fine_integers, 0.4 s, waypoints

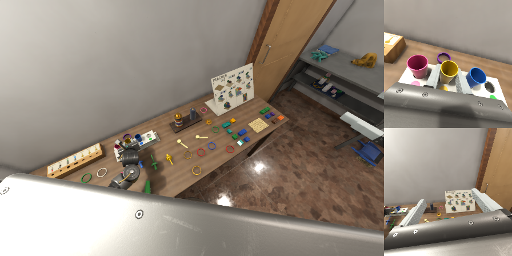R 408 -395 584, 84 53 -7, 53 -81 24, 110. L 459 470 87, 67 56 -49, 64 -76 1, 34. Base. Head 8 55. Camera 122 10 816, 57 8 -82, 14 -99 0
40796,-39503,58406,-19798,-8369,-19780,11000,45859,46965,8744,-23047,-8519,-13545,3406,0,0,0,1399,9608

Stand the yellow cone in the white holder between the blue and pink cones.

40784,-39518,58360,-19796,-8370,-19782,11000,45859,46965,8344,-23052,-8446,-13423,4806,49,1,9,1375,9606
